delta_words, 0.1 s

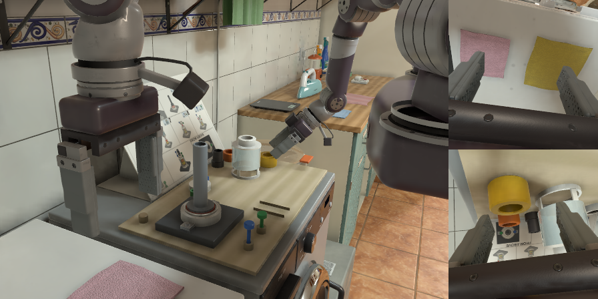R 162 415 1129, -70 71 5, -8 -1 -100, 80. L -112 208 389, 0 100 0, -46 0 -89, 94. Base. Camera 1339, 1 35 94, 100 -2 0

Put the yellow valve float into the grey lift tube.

R left 2 down 4 away 8 L right 0 tipaway 0 B500500500
